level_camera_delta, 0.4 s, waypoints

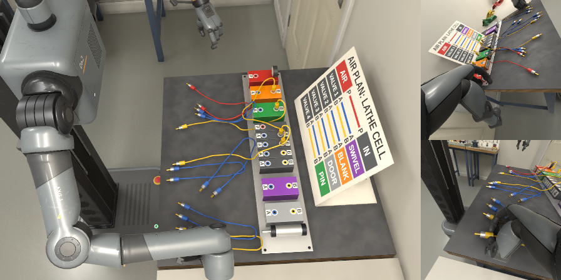R -121 1130 341, -47 88 -5, 8 10 99, 2, tips 16 31 108, 25 54 110, 6 44 66, -13 41 58. L -51 1013 1090, 1 100 1, -60 0 80, 39, tips 17 -8 116, 27 -84 117, 6 -44 75, -13 -40 66. Base. Camera 1137, -4 84 54, 100 5 0

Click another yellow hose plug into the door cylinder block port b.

R524448506501505480498t503511495i499489493m500501498r500500499 L500500500500500500501t500500500i500499500m500500500r500500500
